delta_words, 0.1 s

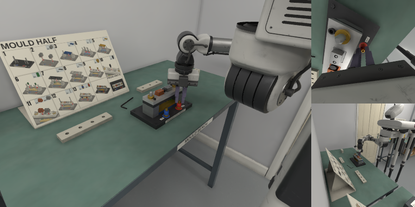R 110 362 652, -1 100 1, 100 1 -7, 13. Base. Camera 418, 2 51 86, 100 -4 0

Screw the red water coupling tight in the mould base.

R right 0 ccw 22 B500500500
